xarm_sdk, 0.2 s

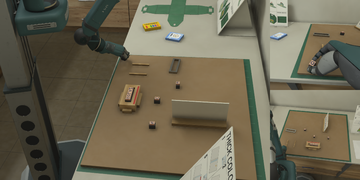R 372 67 37, 35 52 -78, 83 -56 0, 10, tips 15 30 125, 16 67 125, 7 43 74. Base. Camera 282 -1461 960, 7 80 -59, 99 -13 -6
arm.set_servo_cartesian([372.0, 67.3, 36.7, -179.9, -38.7, 55.8])
arm.set_gripper_position(92)
arm.move_thumb(15.4, 29.6, 124.8)
arm.move_index(15.6, 66.6, 125.4)
arm.move_middle(6.6, 43.4, 74.4)
base.move(0.0, 0.0, 0.0)

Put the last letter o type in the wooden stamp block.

arm.set_servo_cartesian([373.1, 65.6, 37.1, -179.9, -38.7, 55.5])
arm.set_gripper_position(79)
arm.move_thumb(15.4, 30.4, 123.7)
arm.move_index(15.7, 65.8, 124.3)
arm.move_middle(6.6, 43.4, 72.9)
